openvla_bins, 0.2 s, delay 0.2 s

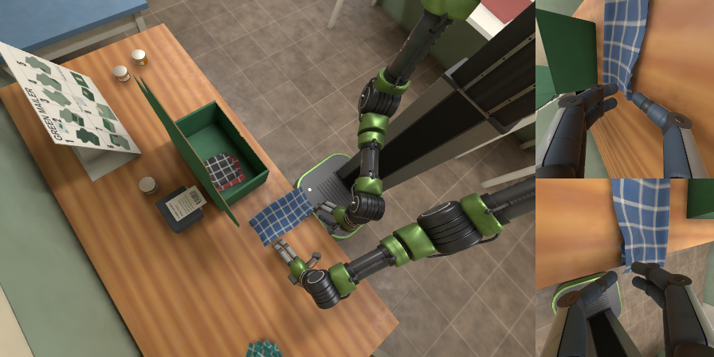R 195 130 931, -54 -5 84, -42 -85 -32, 18, tips 0 -19 145, 12 17 146, -12 17 146. L 40 242 868, -56 -46 69, 25 71 66, 19, tips 0 19 146, 12 -17 147, -12 -17 147. Base. Camera 934, 12 -32 -94

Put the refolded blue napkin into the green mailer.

133 123 120 135 123 109 53 128 127 128 128 129 128 128 129 128 142 135 116 125 130 120 53 128 129 128 128 127 128 128 127 128 128 128 128
